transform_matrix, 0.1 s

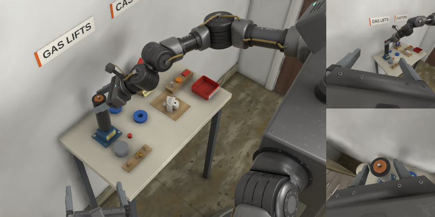R 701 88 209, 69 39 -62, 49 -87 0, 70. L 426 401 368, 75 -64 -20, -67 -70 -26, 110. Camera 64 642 1179, 35 -52 -78, -84 -55 -1
right matrix: 0.536 0.491 0.687 0.701 0.302 -0.871 0.387 0.088 0.788 0.000 -0.615 0.209; gripper: 0.070
left matrix: -0.026 -0.666 0.746 0.426 -0.326 -0.700 -0.636 0.401 0.945 -0.259 -0.199 0.368; gripper: 0.110

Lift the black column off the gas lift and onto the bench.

right matrix: 0.534 0.492 0.688 0.709 0.300 -0.871 0.389 0.093 0.790 -0.001 -0.613 0.189
left matrix: -0.026 -0.666 0.746 0.426 -0.326 -0.700 -0.636 0.401 0.945 -0.260 -0.198 0.368
